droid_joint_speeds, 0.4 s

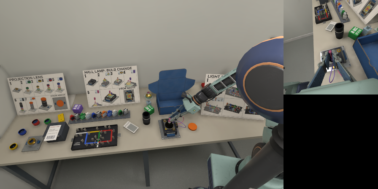R joints 5 42 35 120 47 28 -128, 344 353 118, -21 65 -73, 95 31 0, 11. Torso joints 441. Base. Camera -285 363 896, 71 21 -68, 23 -97 -5

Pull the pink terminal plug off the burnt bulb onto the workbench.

[0.00, -0.07, 0.00, 0.01, -0.01, 0.05, 0.05, 1.00, 0.001, 0.000, 0.000, 0.000]
